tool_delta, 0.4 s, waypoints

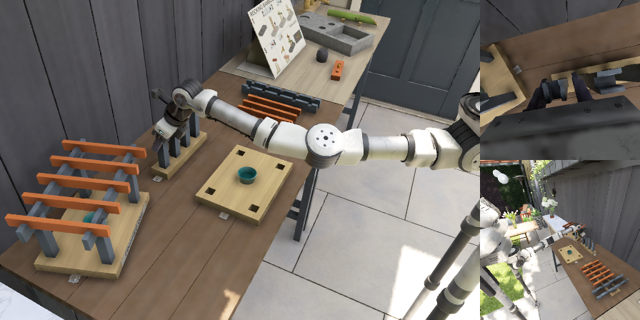R -205 716 903, -42 88 20, 44 0 90, 44. Camera 828, 3 65 76, 100 -4 0

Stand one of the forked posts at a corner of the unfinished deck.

R500500500500500500471
